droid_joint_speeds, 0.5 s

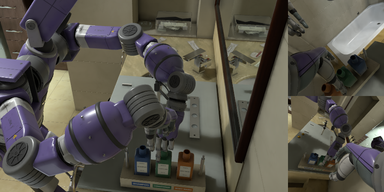R joints 116 59 -59 82 111 -92 -41, 520 -275 346, 0 0 -100, 34 94 0, 50, tips 15 14 124, 23 79 125, 7 79 126, -10 40 66. L joints 126 -4 -108 52 139 -61 -61, 534 -161 196, 0 2 -100, 23 97 2, 71, tips 15 12 123, 15 -105 124, 6 -44 74, -10 -40 66. Torso joints 412. Base. Camera 570 -843 921, -12 79 -60, 99 15 0

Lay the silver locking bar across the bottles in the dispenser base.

[-0.01, 0.00, 0.00, 0.00, 0.00, 0.00, 0.00, 0.48, 0.000, 0.000, 0.000, 0.000, 0.000, 0.000, 0.000, 0.000, 0.000, 0.000, 0.000, 0.000, 0.10, 0.45, 0.06, 0.55, -0.33, 0.29, 0.64, 0.56, 0.000, -0.036, -0.010, 0.000, 0.045, -0.025, 0.000, 0.000, 0.000, 0.000, 0.000, 0.000, 0.002, 0.000, 0.000, 0.000]
